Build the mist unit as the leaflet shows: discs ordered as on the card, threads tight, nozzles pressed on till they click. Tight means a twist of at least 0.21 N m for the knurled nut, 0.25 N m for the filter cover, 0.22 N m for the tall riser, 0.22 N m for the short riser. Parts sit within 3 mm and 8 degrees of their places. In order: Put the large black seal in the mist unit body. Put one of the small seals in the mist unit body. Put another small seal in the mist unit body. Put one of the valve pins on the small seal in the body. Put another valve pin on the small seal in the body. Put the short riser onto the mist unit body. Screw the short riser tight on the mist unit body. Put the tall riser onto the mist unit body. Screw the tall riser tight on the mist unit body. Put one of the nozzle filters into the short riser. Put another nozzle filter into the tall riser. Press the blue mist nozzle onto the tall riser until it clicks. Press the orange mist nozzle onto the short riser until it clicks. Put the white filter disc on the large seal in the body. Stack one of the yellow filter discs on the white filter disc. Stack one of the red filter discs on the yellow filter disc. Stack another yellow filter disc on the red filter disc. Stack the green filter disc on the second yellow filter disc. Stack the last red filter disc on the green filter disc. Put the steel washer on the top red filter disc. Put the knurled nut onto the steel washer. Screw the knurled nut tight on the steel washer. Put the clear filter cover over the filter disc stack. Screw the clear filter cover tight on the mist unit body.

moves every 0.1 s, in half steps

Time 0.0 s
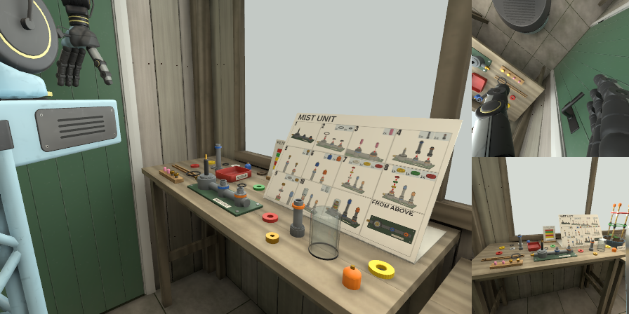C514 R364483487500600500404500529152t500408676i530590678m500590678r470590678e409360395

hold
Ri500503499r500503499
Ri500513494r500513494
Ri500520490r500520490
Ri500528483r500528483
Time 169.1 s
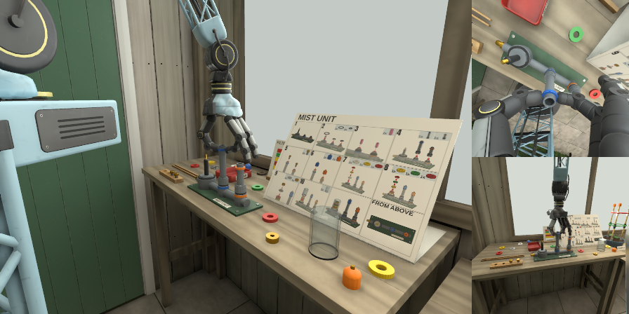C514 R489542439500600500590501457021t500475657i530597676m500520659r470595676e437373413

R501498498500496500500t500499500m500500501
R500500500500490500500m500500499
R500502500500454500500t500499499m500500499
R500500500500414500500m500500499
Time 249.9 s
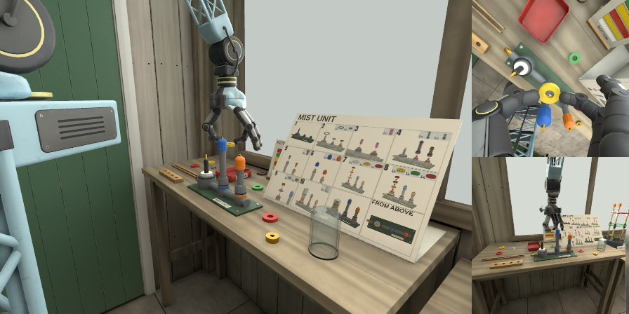C514 R491537452501600500598499480033t500469658i530594676m500525661r470595676e442373410

R419512534500484500500e468496510
R425510534502492501500e467498514
R437508529e470500513
R451508520499498502500e476502512
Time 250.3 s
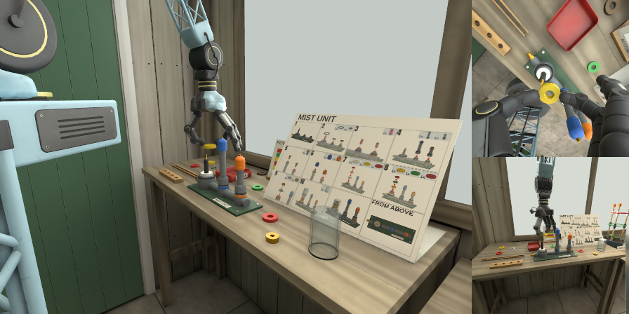C514 R476539459501600500599499487033t500469658i530594676m500525661r470595676e434373413

R470512513e491504512
R488514505e501506511
R498510499e505504505
Re504500499
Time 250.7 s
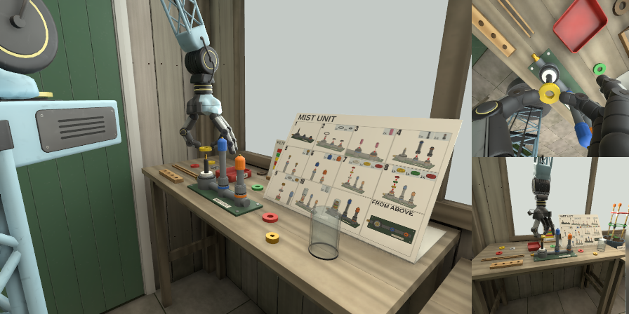C514 R473542460501600500599499487033t500469658i530594676m500525661r470595676e433374415

hold
hold
hold
R499516504501502498500
R498532506
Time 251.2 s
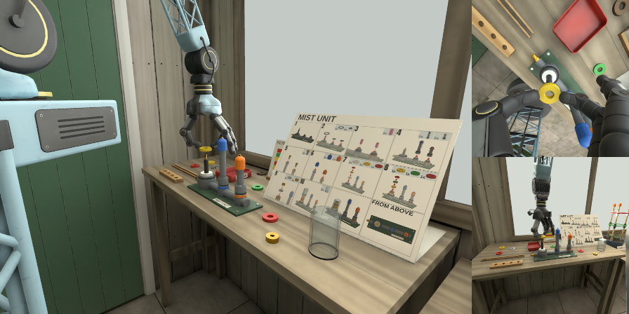C514 R473543460501600500599499487033t500469658i530594676m500525661r470595676e434374416

R497544503
R500550500
R499552498
R500550500
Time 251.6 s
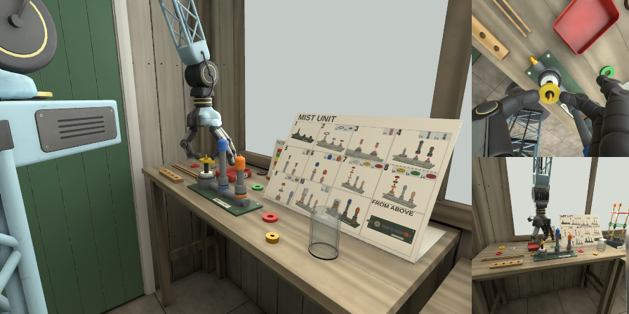C514 R473553461502600500599498486033t500469658i530594676m500526661r470595676e438381423

R501542498
R499532498
R498522499
R500516500
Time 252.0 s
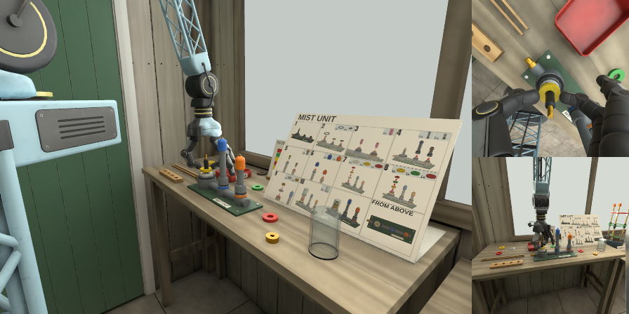C514 R473561461502600500599498486033t500469658i530594676m500526661r470595676e441386428

hold
hold
hold
Rt500504498m500494497
Rt500501499m500498499
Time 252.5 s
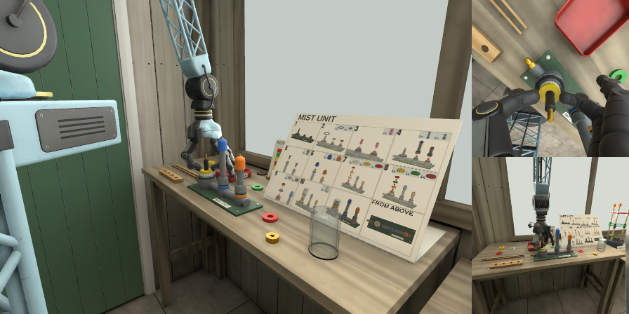C514 R473562461502600500599498486033t500469658i530594676m500526661r470595676e442386428

Rt500499500m500501500
hold
Rt500498500m500502500
Rt500497500i500511495m500505500r500511494
Rt500494500i500520489m500507500r500519490
Rt500496500i500517490r500520488
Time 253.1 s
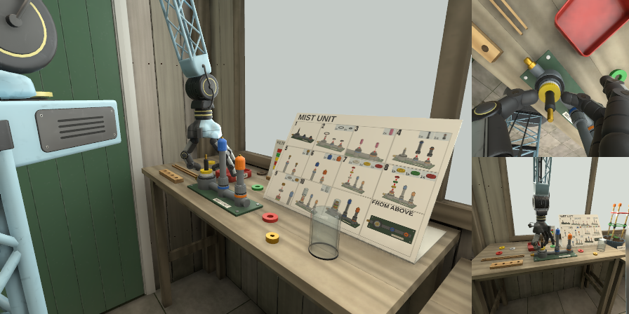C514 R473562461502600500599498486040t500466658i530604672m500530661r470604672e442386428

Ri500516490r500516489
Ri500511492r500507495
Ri500510492r500506495
Rr500505496
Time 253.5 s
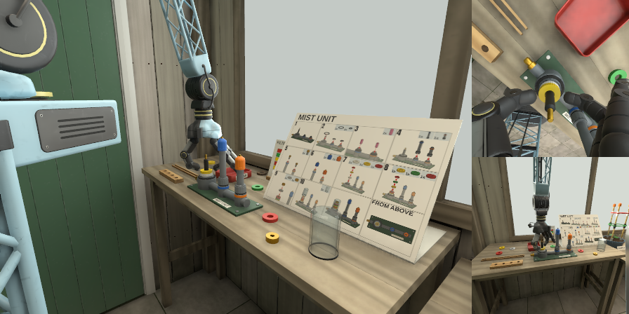C514 R473562461502600500599498486046t500464658i530619662m500534661r470618663e442386428

R500498500i500505496r500507494
R500486500
R500472500
R498448499i500504496
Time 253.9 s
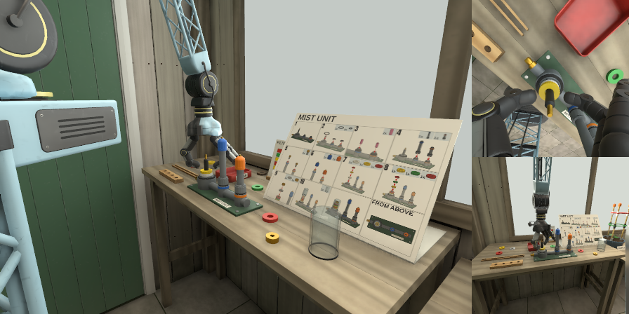C514 R473559461502600500599498486046t500464658i530622660m500534661r470624658e440384426

R501426498r500501499
R506404493i500503497
R517394482498500499500i500505496
R533400461
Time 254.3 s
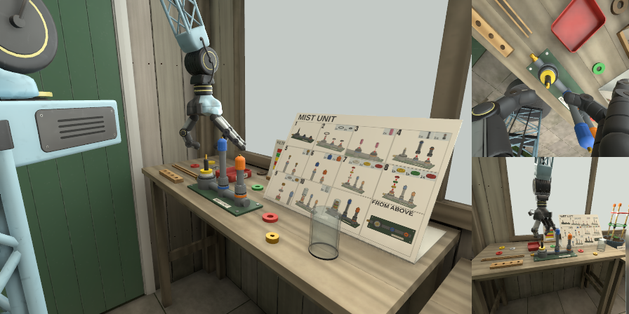C514 R475539459502600500599498486046t500464658i530622659m500534661r470623658e432372413

R546414444498506499500i500503497
R552432435498538499500
R552448437498574501500e491476456
R549472440498592501500
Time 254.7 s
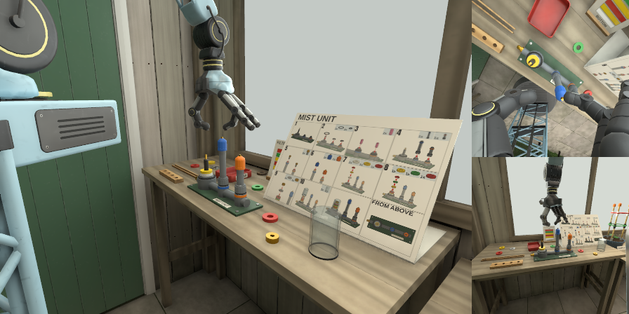C514 R485524446502600500591498459046t500464658i530625656m500534661r470623658e430364399

R549492440498598499500
R546508444499600498500
R543518447498600499500
R542528449498598499500
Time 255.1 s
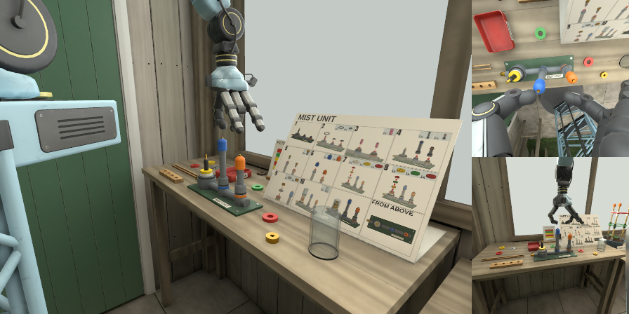C514 R495524433500600498538498408046t500464658i530625656m500534661r470623658e431365402

R542532451499598498500
R537538452499598498500r500502498
R538542450499598498500
R543550447498598499500
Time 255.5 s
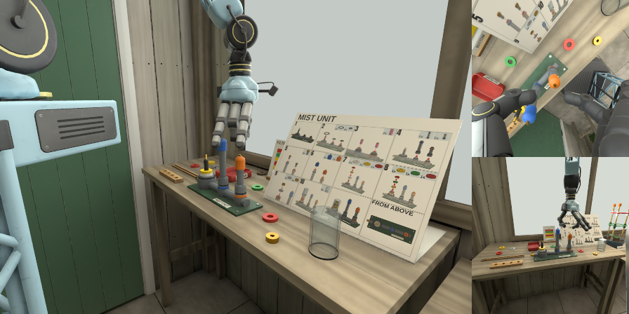C514 R503532423499600498465498406046t500464658i530625656m500534661r470623659e435372411

R543556445500590500500
R547562440501558498500e565548536
R550566435501522498500e582546519
R550568437e595544502
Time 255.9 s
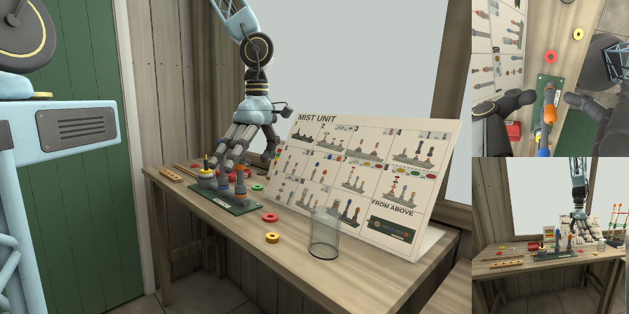C514 R514546410498600499427498432046t500464658i530625656m500534661r470623659e449382420

R546570442e595544492
R532572459e584544493
R514572479e571542496
R504562493e554536498
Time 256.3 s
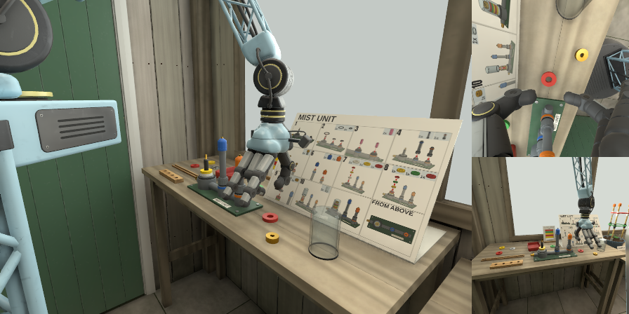C514 R521562401498600499427498431046t500464658i530625656m500534661r470623659e468392419

R501550498e540530498
R500536500e528522497
R498524499e519514497
R500510500e511506497
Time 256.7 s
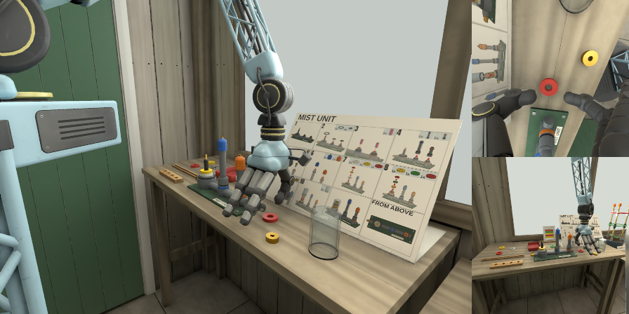C514 R521570401499600498428498431046t500464658i530625656m500534661r470623659e475398419

R500502500e505500497
Re501500498
hold
hold
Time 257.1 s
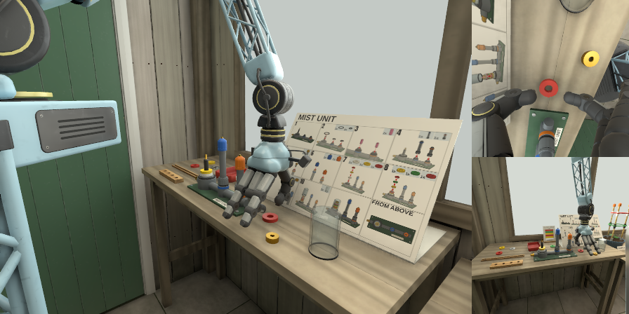C514 R521571400499600499427498431046t500464658i530625656m500534661r470623659e475398419

hold
R499514502
R501528504
R501534504
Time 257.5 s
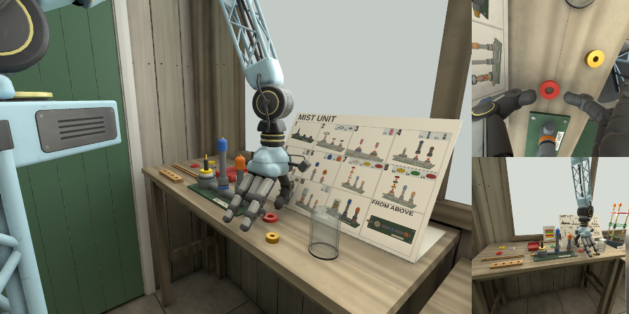C514 R521575401499600498428498431046t500464658i530625656m500534661r470623659e477400419

R499530502
R500522500
R500514500
R500508500
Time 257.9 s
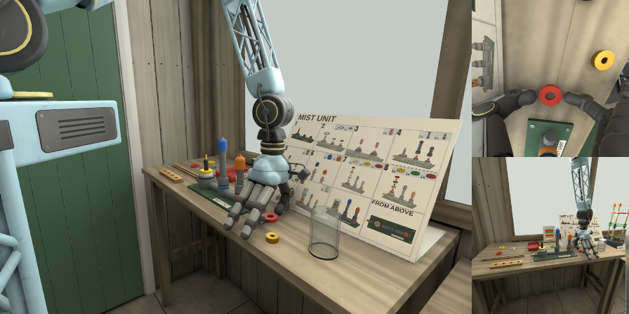C514 R521579401499600499428498431046t500464658i530625656m500534661r470623659e481403419

hold
hold
R498494499t500502500m500496499r500502498
R498488499t500504501m500495500
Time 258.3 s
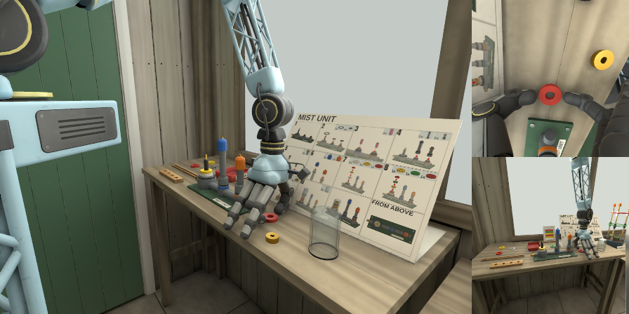C514 R521578401499600499428498431044t500465658i530625656m500532660r470622659e481403419

R500490500t500503500m500495500
Rt500504500m500495500
Rt500506500m500495500
Rm500495500
